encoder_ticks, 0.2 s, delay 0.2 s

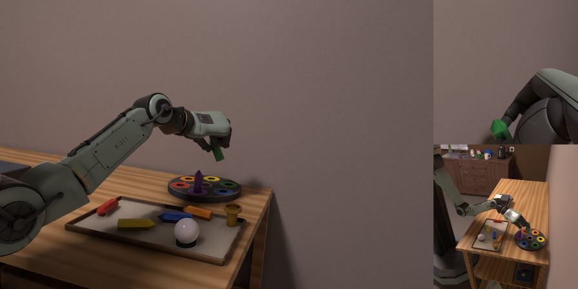R joints -3 25 96 -19 -50 56, 838 19 953, 68 24 -69, 64 -64 41, 9, tips 20 35 148, 21 74 150, 9 54 76, -13 52 67. Torso joints 547. Base. Camera 104 -469 1098, 82 54 -16, 56 -83 7
2012,2327,3142,1836,1477,2680,9,20,35,148,21,74,150,9,54,76,-13,52,67,547,0,0,2048

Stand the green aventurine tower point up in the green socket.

2000,2395,3034,1762,1436,2918,0,21,50,144,23,61,146,8,53,77,-13,52,68,547,0,0,2048
